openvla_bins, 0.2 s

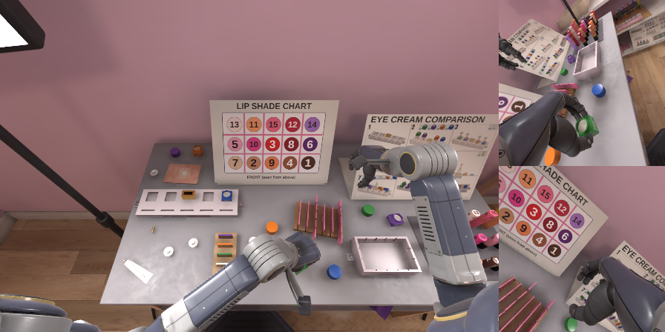R 309 25 656, 0 60 80, 0 -80 60, 45, tips 15 17 124, 24 77 125, 6 76 125, -10 41 66, -21 39 60. L 138 269 631, 0 61 79, -88 38 -29, 31, tips 15 -23 124, 24 -69 126, 7 -70 125, -10 -41 57, -21 -40 52. Base. Head 0 53. Camera 730, 0 -61 -80

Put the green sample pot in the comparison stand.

128 128 128 128 128 128 118 128 128 128 128 128 128 128 128 128 128 128 128 128 128 128 100 109 126 128 120 117 45 128 128 128 128 128 128 128 128 128 128 128 128 128 128 128 128 128 128 128 128
